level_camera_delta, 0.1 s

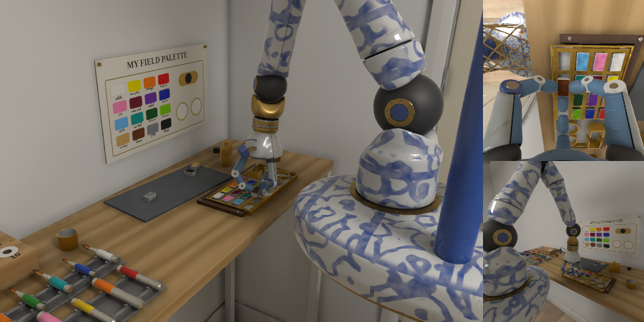R 43 445 911, -9 99 -11, -49 5 87, 18, tips 0 -18 133, 15 9 133, -14 7 132. Base. Camera 474, 0 37 93, 100 -1 0

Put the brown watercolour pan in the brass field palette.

R500500500500500500485t500503498i498496498m500500500 B500500500
